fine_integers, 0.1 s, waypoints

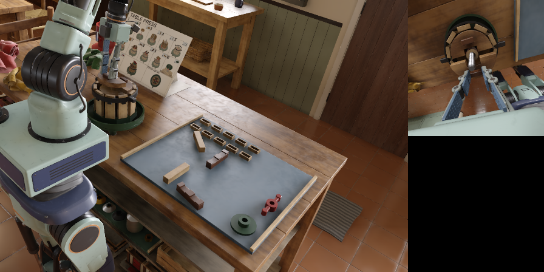R 399 277 230, -19 0 -98, 1 -100 0, 33. Base. Camera -375 -702 830, 69 45 -56, 63 -77 15
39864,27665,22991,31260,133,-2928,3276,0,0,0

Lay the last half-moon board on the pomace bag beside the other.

39864,27665,21491,31257,301,-2913,2,-19,-22,0
